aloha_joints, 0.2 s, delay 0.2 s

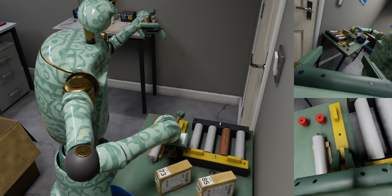R joints 103 83 -98 125 -95 61 -52, 454 -271 30, 19 52 -84, 94 -34 0, 11. L joints 8 57 40 115 -72 99 -70, 409 331 237, 25 -95 -17, -95 -28 17, 110. Torso joints 182. Base. Camera 358 -1017 760, 0 83 -56, 100 -3 -4
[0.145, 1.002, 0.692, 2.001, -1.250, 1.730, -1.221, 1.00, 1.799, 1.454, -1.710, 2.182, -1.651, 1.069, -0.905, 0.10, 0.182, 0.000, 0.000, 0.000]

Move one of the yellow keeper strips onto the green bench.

[0.147, 1.003, 0.690, 2.002, -1.250, 1.728, -1.220, 1.00, 1.772, 1.449, -1.722, 2.175, -1.658, 1.035, -0.903, 0.00, 0.182, 0.000, 0.000, 0.000]
